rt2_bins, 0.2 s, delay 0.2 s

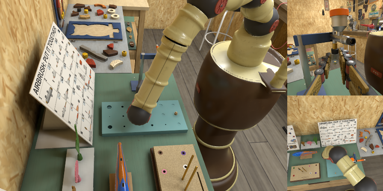R 442 65 120, -37 -93 0, -93 37 -1, 20. Base. Camera 636 855 713, -13 -72 -68, -99 9 10

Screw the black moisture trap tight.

0 125 128 129 127 128 187 224 128 128 128
